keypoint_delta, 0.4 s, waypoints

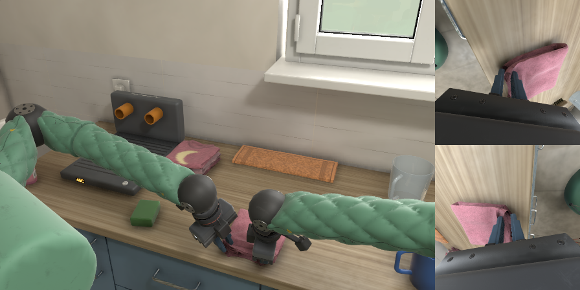R 104 710 748, 3 93 36, -26 35 -90, 16. L 6 712 793, 29 93 24, 71 -38 59, 16. Camera 744, -1 47 88, 100 2 0

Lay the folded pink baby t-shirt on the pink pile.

R497481493499499500499499500 L498479494500501498500500498
